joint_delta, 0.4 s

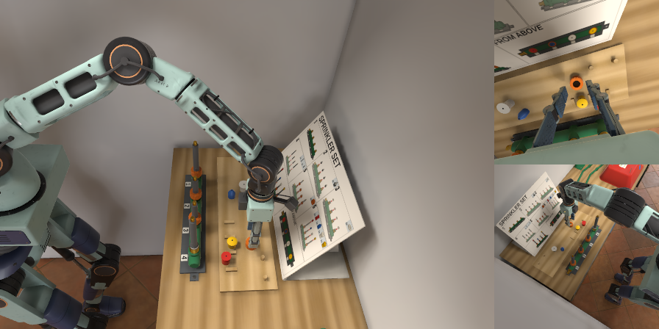R joints -19 60 -38 78 39 57 -26, 621 -32 71, -1 0 -100, -1 -100 0, 46. Torso joints 413. Base. Camera 507 -563 912, 10 69 -72, 100 -6 8

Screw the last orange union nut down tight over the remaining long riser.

R504502508505504485485500 B500500500
